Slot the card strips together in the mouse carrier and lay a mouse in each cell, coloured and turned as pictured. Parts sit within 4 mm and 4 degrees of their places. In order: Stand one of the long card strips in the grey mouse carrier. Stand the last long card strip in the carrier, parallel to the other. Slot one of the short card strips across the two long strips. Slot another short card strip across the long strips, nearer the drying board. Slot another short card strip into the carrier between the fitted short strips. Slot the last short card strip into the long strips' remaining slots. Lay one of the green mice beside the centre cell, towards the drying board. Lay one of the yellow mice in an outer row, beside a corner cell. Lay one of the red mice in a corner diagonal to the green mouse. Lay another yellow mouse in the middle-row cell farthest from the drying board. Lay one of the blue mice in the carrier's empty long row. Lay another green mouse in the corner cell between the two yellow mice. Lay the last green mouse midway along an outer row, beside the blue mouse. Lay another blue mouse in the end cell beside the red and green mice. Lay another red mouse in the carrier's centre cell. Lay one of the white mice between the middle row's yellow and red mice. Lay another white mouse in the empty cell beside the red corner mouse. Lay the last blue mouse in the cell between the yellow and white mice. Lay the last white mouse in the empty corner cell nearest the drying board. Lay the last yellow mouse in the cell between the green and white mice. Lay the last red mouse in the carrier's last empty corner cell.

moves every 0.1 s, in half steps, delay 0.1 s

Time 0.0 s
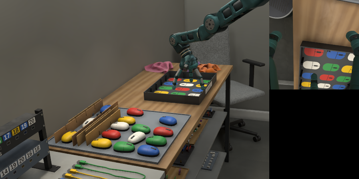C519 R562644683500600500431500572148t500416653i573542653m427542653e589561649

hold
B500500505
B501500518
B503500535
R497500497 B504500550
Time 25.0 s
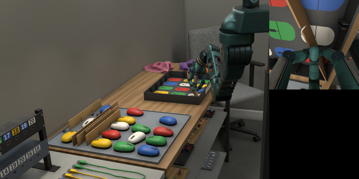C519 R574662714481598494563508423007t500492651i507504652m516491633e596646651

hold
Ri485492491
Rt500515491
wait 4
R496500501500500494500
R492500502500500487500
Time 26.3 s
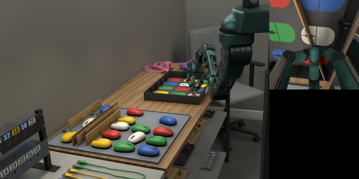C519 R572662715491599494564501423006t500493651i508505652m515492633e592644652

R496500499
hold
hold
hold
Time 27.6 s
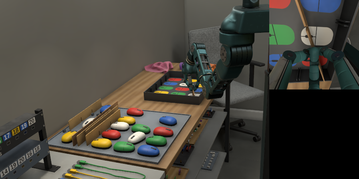C519 R571662715507600494563491423006t500493651i508505653m515492634e586643653

Rt500493499i506503500
Rt500493499i506503500
Rt500492499i506504500m498501501
Rt500495501i502501500
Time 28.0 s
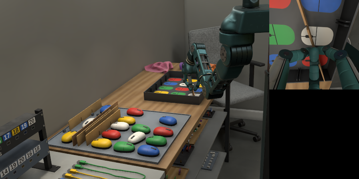C519 R570662715507600494563491423012t500487650i513507652m513492635e586643653

Rt500498501i499500500m498501500
Rt500500502
Rt500500502
hold
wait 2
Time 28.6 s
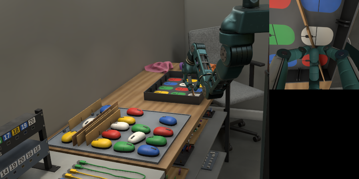C519 R571662715507600494563491423014t500483652i513508652m511493635e586643653

R500496500
R500490500
R500482500
R500476500t500499500
R500472500
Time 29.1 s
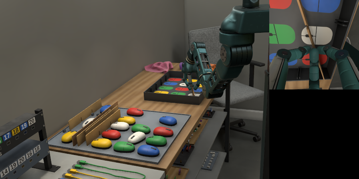C519 R571660715507600495563491423014t500483652i513508652m511493635e586642654

R500472500
R500480500
hold
hold
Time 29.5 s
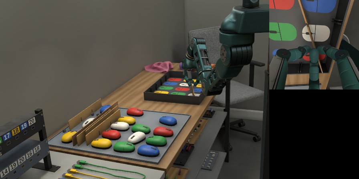C519 R571655715507600494563491423015t500482652i513508652m511493635e585639656

hold
R501500508498492501500i503502500m473516517
R502500518498484501500
R505500528499476503500i502501500
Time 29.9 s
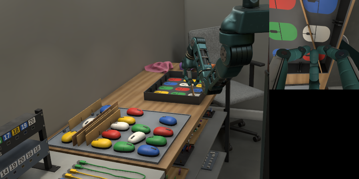C519 R571654717507600494567490426007t500482652i514508652m501500644e586638657

R507500534499470504500
R507498540499466504500m496502502
R507500542497462505500
R508500544497460505500
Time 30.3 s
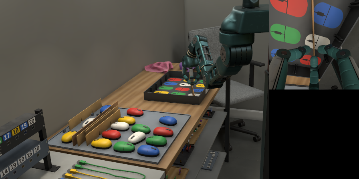C519 R572655726506600494584492447020t500482652i516509652m484509652e589630664

R508498544500462506500
R508498544502462506500
R508498539504464505500
R507498534504468507500
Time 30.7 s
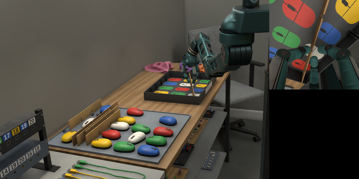C519 R573654734504600495595495470020t500482652i516509652m484509653e591620669

R506500532504472507500
R506498525506478504500
R504498518505484503500
R501500510503492503500
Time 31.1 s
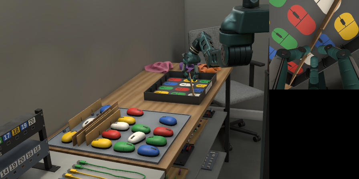C519 R575654740501600499599499489020t500482652i516509652m484509653e593609674

hold
R502500499500500500500
hold
R499502498
R499508498
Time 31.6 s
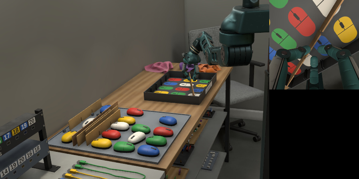C519 R575654741500600500600500491020t500482652i516509652m484509653e594606674

R498514501499500498500
R498522501
R500526500
R500526500
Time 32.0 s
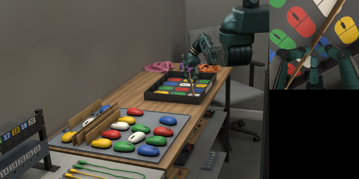C519 R575657741500600500600500491020t500482652i516509652m484509653e594606674

R500520500
R500512500
R500508500
hold
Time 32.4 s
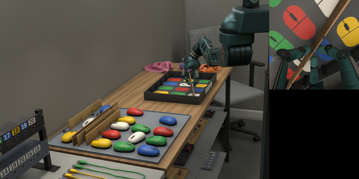C519 R575662741500600499600500491020t500482652i516509652m484509653e594608674

hold
hold
Rt500505500i496498500m505497500
hold
Rt500505500i496498500m505497500
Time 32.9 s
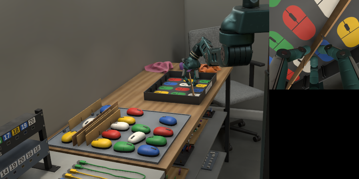C519 R575662741500600500600500491019t500483652i515509652m485509653e594607674

Rt500505500i496497500m505497500
Rt500505500i496497500m505497500
Rt500505500i496497500m505497500
Rt500499500i499500500m506496499
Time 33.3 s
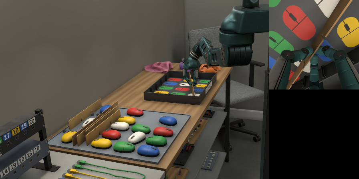C519 R575662741500600500600500491006t500489653i510506653m490506654e594607674

Rt500508495i490494494m511494493
Rt500517490i481489486m520488485
Rt500523486i475485480m526485478
Ri477487482m524486480
